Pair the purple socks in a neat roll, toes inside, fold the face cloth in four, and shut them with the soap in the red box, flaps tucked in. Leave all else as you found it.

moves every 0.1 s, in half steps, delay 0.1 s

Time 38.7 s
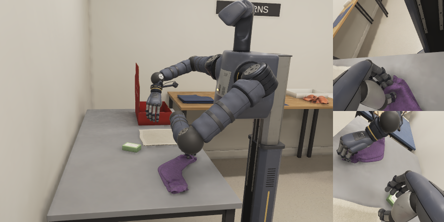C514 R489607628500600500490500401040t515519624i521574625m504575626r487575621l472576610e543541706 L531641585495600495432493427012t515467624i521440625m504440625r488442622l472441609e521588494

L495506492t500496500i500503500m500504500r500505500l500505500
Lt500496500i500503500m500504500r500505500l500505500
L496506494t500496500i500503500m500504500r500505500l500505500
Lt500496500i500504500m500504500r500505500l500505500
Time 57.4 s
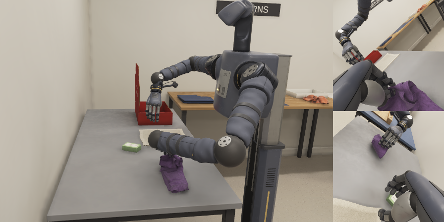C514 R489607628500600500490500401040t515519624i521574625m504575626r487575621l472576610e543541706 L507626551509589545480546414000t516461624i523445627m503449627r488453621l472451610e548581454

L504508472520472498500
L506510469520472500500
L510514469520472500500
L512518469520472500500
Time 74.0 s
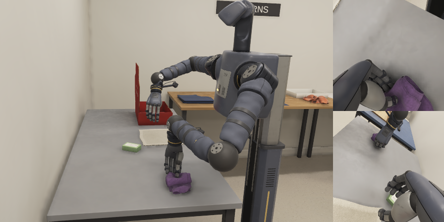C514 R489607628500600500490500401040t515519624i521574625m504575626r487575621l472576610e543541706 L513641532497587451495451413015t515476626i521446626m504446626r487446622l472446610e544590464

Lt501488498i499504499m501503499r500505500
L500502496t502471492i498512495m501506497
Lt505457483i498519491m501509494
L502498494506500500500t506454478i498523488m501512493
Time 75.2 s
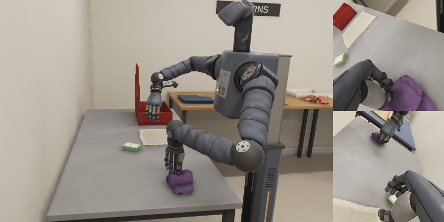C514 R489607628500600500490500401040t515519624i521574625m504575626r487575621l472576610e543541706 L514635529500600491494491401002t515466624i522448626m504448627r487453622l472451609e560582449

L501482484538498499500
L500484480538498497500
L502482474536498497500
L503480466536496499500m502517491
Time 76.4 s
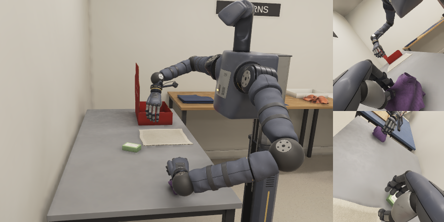C514 R489607628500600500490500401040t515519624i521574625m504575626r487575621l472576610e543541706 L515630507496573568504568427002t515464624i522447626m503447628r487453622l472451609e584579444

L501516484502500500500
L500504496
L500500500500500500500
L500500500
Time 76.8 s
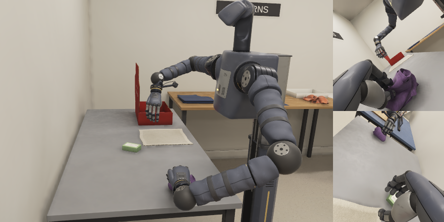C514 R489607628500600500490500401040t515519624i521574625m504575626r487575621l472576610e543541706 L516634503496571571504571429002t515464624i522447626m503447628r487453622l472451609e583581445

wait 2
Rt500497500i500503500m500503500r500503500l500504500 L500498500t506461479
Rt500489500i500512500m500511500r500512500l500512500 L500496500t504470486i497519491m502510493r500495500l499496501
Rt500481500i500519500m500519500r500518501l501516498 L500496500t501492497i499498499m501495497r500489500l498487502
Rt500477500i500524500m500523500r500522500l501517495 L500496500t500511501i499485500m500484498r499480501l500481501
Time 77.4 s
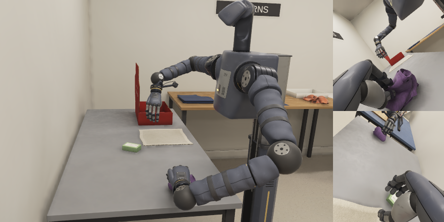C514 R489607628500600500490500401048t515516624i521578625m504579626r487579621l472582610e543541706 L516633503496571571504571429002t515464624i522447627m503447628r487452622l472450609e583581445

Rt500479498i500518499m500521499r500521500l500516493 L500496500t500516501i499483499r500481500l501481500
R501500492t500487498 L502492496t500518501i499484497m500486498
R508502455500498500500i500505499 L503474468t500509500i500493498m500494499r501494499l501494499
R515502414500496500500 L503458442498500500500t500502500i500499500
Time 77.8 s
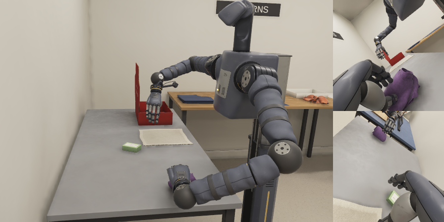C514 R489607627500600500490500401096t515490623i521603625m504605625r487605622l472603603e543542706 L516632503496571571504571429031t515476624i521429626m504431626r487431622l472429610e584580444

R517502394500494500500e429546468 L502450452488500499500
R517502390500494500500e422546460 L500450480478500498500
R519502394500494500500 L500456498472500498500t500499500i500501500
R520504396500494500500 L500462504468500499500
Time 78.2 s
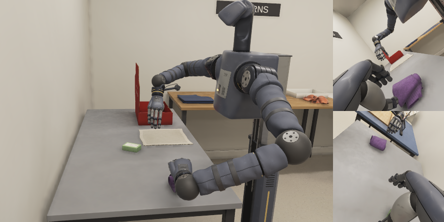C514 R493608606500600500494500400096t515488623i521606624m504606625r487607622l472604602e529551699 L516622493496577564505564423035t515478624i521428625m504428625r488428622l472427609e586569439

R519502394498494500500 L498466504466500499500
R519502394498496500500 L494468500466500497500
R517504394500496500500 L490472499472492496500
R517504394500494502500e432536405 L484476497478484496500
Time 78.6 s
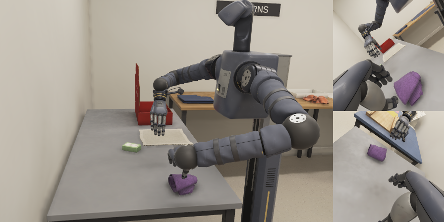C514 R497609582500600500498500400096t515488623i521606624m504606625r487607622l472604602e511563684 L516615493498591542505542409034t515478624i521429625m504428625r488428622l472427609e587557435

R519502394500494502500 L478480496483476493500
R519502394498494500500 L469482492487470493500
R520504396498494500500 L467486491490466495500
R520504396500494500500 L465488491490466495500
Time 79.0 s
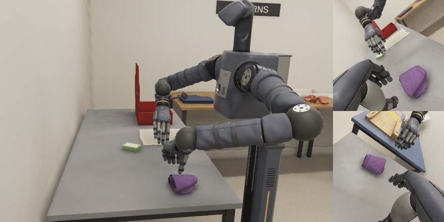C514 R501609559500600500503500400096t515488623i521606624m504606625r487607622l472604602e498570662 L511611492496596528523528407034t515478624i521429625m504428625r488428622l472427609e588551434

R526510398 L465488493489468493500
R530516399 L465486493489468493500
R534522403 L465486493490466495500
R538528405 L465488491490466495500
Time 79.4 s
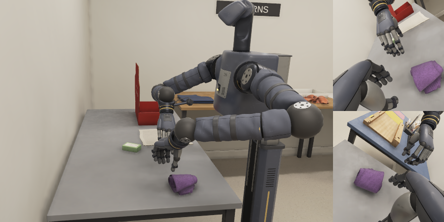C514 R506612536501600501505501400096t515488623i521606624m504606625r487607622l472604602e492576637 L503608489495598518547518414034t515478624i521429625m504428625r488428622l472427609e587550434

R540530404e510518405 L465488493490466495500
R539528413 L463486493490466495500
R522516448 L463486491489468493500
R507504483 L463488493489468493500
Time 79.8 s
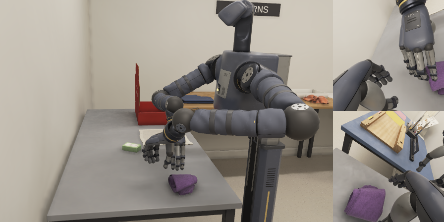C514 R515618515500600501505501400096t515488623i521606624m504606625r487607622l472604602e494580616 L495605487496599509568509428034t515478624i521429625m504428625r488428622l472427609e584552434

L463486495490466495500e470516504
R498500504498498500500 L465486495490468495500e468514505
L480492496494480497500
L494498497
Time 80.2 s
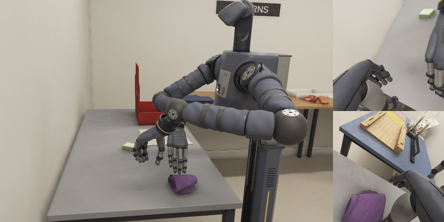C514 R515618513500600500506500400096t515488623i521606624m504606625r487607622l472604602e495580614 L487603485500600501584501446034t515478624i521429625m504428625r488428622l472427609e578556435

hold
hold
hold
hold
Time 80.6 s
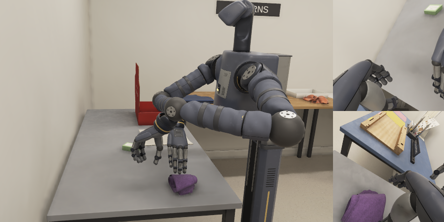C514 R515619512500600500506500400096t515488623i521606624m504606625r487607622l472604602e495580614 L486602484500600500586500449034t515478624i521429625m504428625r488428622l472427609e577557435

hold
hold
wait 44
R505520510500488500500
R510542519500476500500
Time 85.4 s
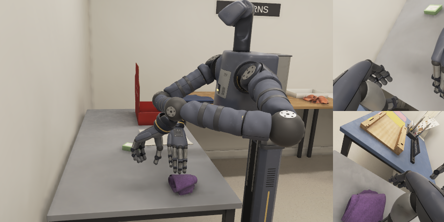C514 R515619513500600500506500400096t515488623i521606624m504606625r487607622l472604602e495580614 L486602484500600500586500449034t515478624i521429625m504428625r488428622l472427609e577557435

R510550519500474500500
R509550515500476500500
R505552510500486500500
R502550504
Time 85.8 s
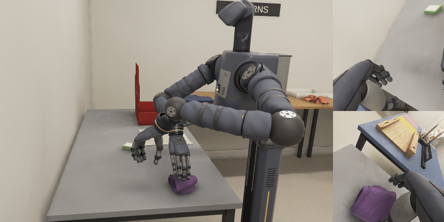C514 R517629516500600500524500403096t515488623i521606624m504606625r487607622l472604602e496582617 L486602485500600500586500449034t515478624i521429625m504428625r488428622l472427609e577557435

R502550502
R500546502
R500528500
R500508500
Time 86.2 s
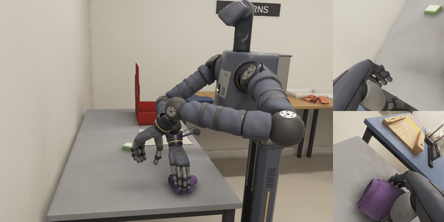C514 R518640517500600500526500403096t515488623i521606624m504606625r487607622l472604602e499587618 L486602484500600500586500449034t515478624i521429625m504428625r488428622l472427609e577557435

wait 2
R500500500
hold
Rt500504501i500497501m500497500r500499500l500499501
Rt500515501i500486501m500489500r500490500l500493504
Rt500517501i500484501m500487500r500488500l500492504
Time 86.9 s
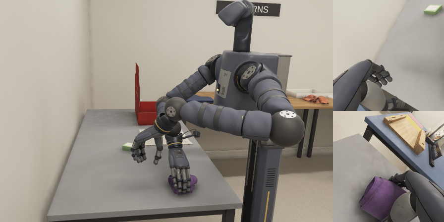C514 R518641517500600500526500403096t515490623i521604625m504604625r487606622l472603603e499587618 L486602484500600500586500449034t515478624i521429625m504428625r488428622l472427609e577557435

Rt500514500i500488500m500487500r500489500l500492504
Rt500513500i500489500m500487501r500489500l501491503
Rt500514500i500488500m500487500r500489500l501492503
Rt500514500i500488500m500488500r500489500l500490502
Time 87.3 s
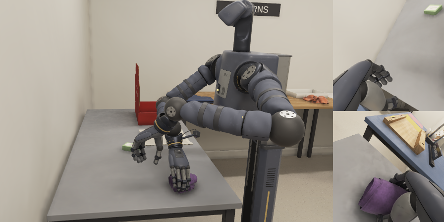C514 R518641517500600500526500403062t515509624i521586626m504587625r487590622l472592608e499587618 L486602484500600500586500449034t515478624i521429625m504428625r488428622l472427609e577557435

Ri500489500m500488500r500489500l500486501
Rt500502500i500495500m500495500r500488500
Rt500502500i500495500m500495500r500495500l500492499
Rt500502500m500497500r500495500l500497499
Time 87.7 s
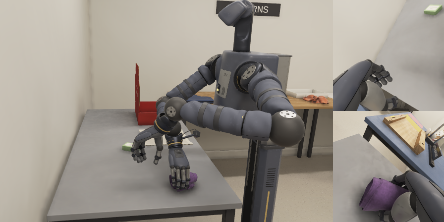C514 R518641517500600500526500403041t515519624i521575626m504576625r487578622l473578610e499587618 L486602484500600500586500449034t515478624i521429625m504428625r488428622l472427609e577557435

hold
Rt500505499i500496499r500493500l500495500
Rt501512498i500493499m500497499r500493500l500494500
Rt501517497i499490498m500495499
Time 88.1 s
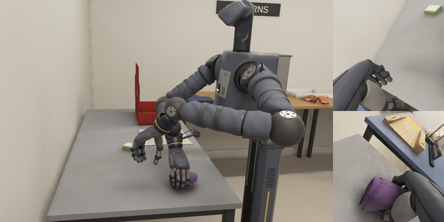C514 R518641517500600500526500403038t515520624i521572625m504573625r487572622l473574609e499587618 L486602485500600500586500449034t515478624i521429625m504428625r488428622l472427609e577557435

R500494500t501513498r500496499l500497500
R500486500t500506499i500495499m500497500r500496499l500497500
R496466500t499501500i500497500m500498500r500496500l500496500
R490444499t499499500i500499500r500496500
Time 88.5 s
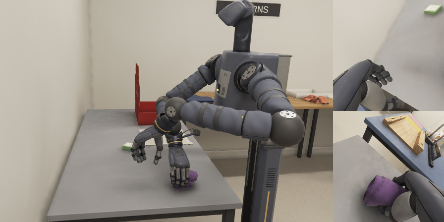C514 R518639517500600500526500403021t516530623i521565624m504568624r487566621l472567609e499587618 L486602484500600500586500449034t515478624i521429625m504428625r488428622l472427609e577557435

R484426497500498500500t499498500l500497500
R480418496t499499500i500499500r500497500
R480414496t499499501m500500501e473452492
R482416497i500500501e473450492
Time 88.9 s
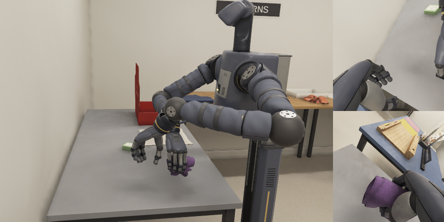C514 R514622516500600500527500404025t516527624i521565625m504567624r487563622l472564609e494580617 L486602485500600500586500449034t515478624i521429625m504428625r488428622l472427609e577557435

R488442499
R494476498i500499500m500499500r500498499l500499500
Ri500498500m500498500l500498500
R500500500
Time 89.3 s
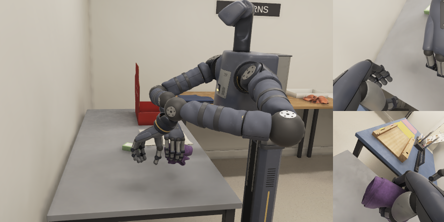C514 R511612516500600500527500404026t515525625i521566625m504567625r487562622l472563609e491573616 L486602485500600500586500449034t515478624i521429625m504428625r488428622l472427609e577557435

Rr500498500
Rt500503500i500498500m500499500l500499500
hold
Rm500499500r501498500
R477500516500510500500t500503499i500497499m500498499r501497500l500499500
R439500539500526500500
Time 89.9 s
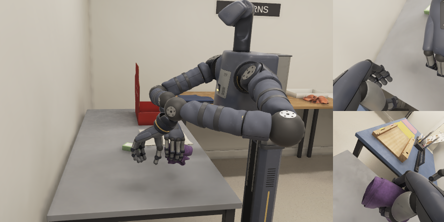C514 R511612516500600500526500403024t516526625i521564626m504565626r487560622l472561609e491573616 L486602484500600500586500449034t515478624i521429625m504428625r488428622l472427609e577557435

R416500553500536500500m500498500l500499500
R412500557500538500500
R412500557500538500500
R412498555500536500500
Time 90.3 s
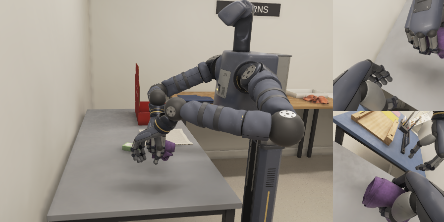C514 R493612528500600500499500400022t516526624i521563625m504564625r488558622l472560609e490573629 L486602485500600500586500449034t515478624i521429625m504428625r488428622l472427609e577557435

R414500553500536500500
R412500553500538502500
R412500555500538502500
R412500557500536500500
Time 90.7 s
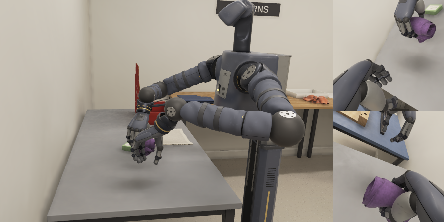C514 R473612540500600500471500404022t515526624i521563625m504563625r488558622l472560609e491572641 L486602484500600500586500449034t515478624i521429625m504428625r488428622l472427609e577557435

R414500555500536500500
R416500557502538500500
R425500560502538500500e504488530
R435498566500538502500e507488536
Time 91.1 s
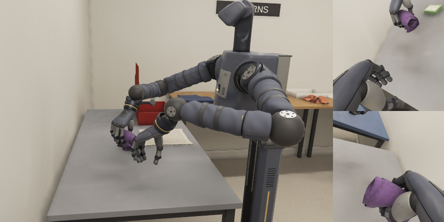C514 R455612553501600500445501416022t515526624i521563625m504563625r488558622l472560609e492571648 L486602484500600500586500449034t515478624i521429625m504428625r488428622l472427609e577557435

R448498575500538502500
R462500579500536500500
R471500583500536500500
R477500584500538500500
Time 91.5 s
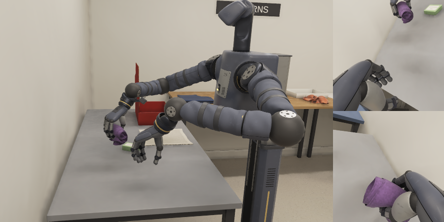C514 R444612569500600500424500435022t515526624i521563625m504563625r488558622l472560609e495569657 L486602485500600500586500449034t515478624i521429625m504428625r488428622l472427609e577556435

R479500586500538500500
R479500586502536500500
R477500586502536500500e522488542
R477500586500536500500
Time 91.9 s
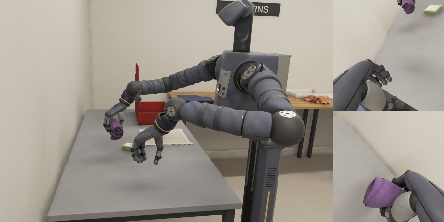C514 R439612588500600500408500460022t515526624i521563625m504563625r488558622l472560609e501569668 L486602485500600500586500449034t515478624i521429625m504428625r488428622l472427609e577556435

R477500586500538500500
R479500584502538500500
R485498586502536500500
R493496585500536500500
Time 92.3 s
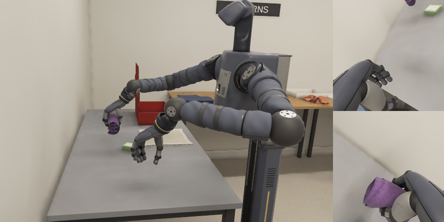C514 R435612605500600500401500484021t515526624i521563625m504563625r488558622l472560609e506567676 L486602485500600500586500449034t515478624i521429625m504428625r488428622l472427609e577556435

R509494588500538500500
R527492590502538500500e538478547
R540488591502536500500
R550486590500536500500
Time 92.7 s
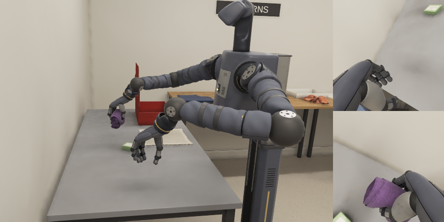C514 R438611627500600500401500516021t515527624i521563625m504563625r488558622l472560609e513564685 L486602485500600500586500449034t515478624i521429625m504428625r488428622l472427609e577556435

R554486590500538500500
R554486590500538500500
R552486590500536498500
R552486590500536498500
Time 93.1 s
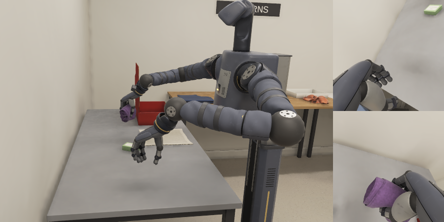C514 R449608647499600500410500543021t515527624i521563625m504563625r488558622l472560609e525557696 L486602485500600500586500449034t515478624i521429625m504428625r488428622l472427609e577556435

R557486588502538498500
R561486585502536498500
R567486581500534500500
R574488576500532500500
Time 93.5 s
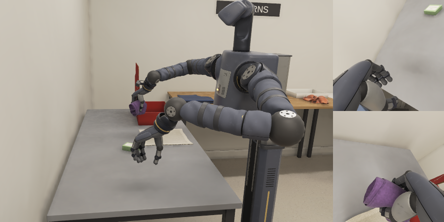C514 R462605667500600500425500567021t515527624i521562625m504563625r488558622l472560609e539546704 L486602485500600500586500449034t515478624i521429625m504428625r488428622l472427609e577556435

R578490574500532500500
R580490572500532498500
R574490574500530498500e566434501
R565490581500530500500e564442495
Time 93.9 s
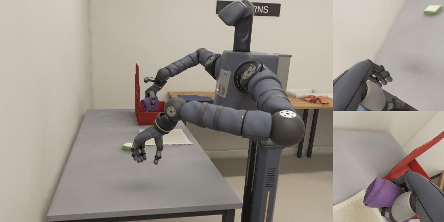C514 R478602681500600500442500581021t515527624i521562625m504563625r488558622l472560609e554529708 L486602485500600500586500449034t515478624i521429625m504428625r488428622l472427609e577556435

R550492592500528500500e560448493 L500500500
R530494602500522498500
R515498605500518498500
R507500606502516500500
